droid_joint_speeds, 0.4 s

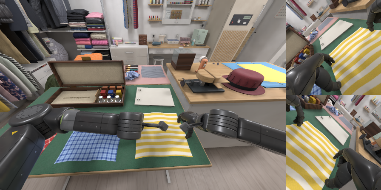R joints 73 68 -66 138 50 -79 63, 423 -226 827, -1 0 -100, 99 11 -1, 49, tips 14 3 124, 15 91 125, 6 44 75, -10 41 65, -22 39 59. L joints 90 21 -86 123 46 -97 91, 430 -6 828, -1 0 -100, -99 11 1, 65, tips 15 -10 124, 23 -90 126, 6 -89 125, -10 -41 65, -21 -39 59. Torso joints 178. Base. Head -3 30. Camera 170 -6 1269, 77 -4 -64, -5 -100 1

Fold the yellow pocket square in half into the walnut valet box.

[-0.03, 0.01, -0.02, 0.00, -0.04, 0.03, 0.00, 0.51, 0.003, 0.003, 0.002, 0.000, 0.000, 0.000, 0.000, 0.000, 0.000, 0.000, -0.003, 0.003, 0.000, 0.000, 0.000, -0.03, 0.00, -0.02, 0.00, -0.04, 0.01, 0.01, 0.28, 0.000, 0.011, 0.000, 0.000, 0.000, 0.000, 0.000, 0.000, 0.000, 0.000, 0.002, 0.002, 0.001, 0.001, 0.002, 0.000, 0.000, 0.000, 0.000, 0.00, 0.00]
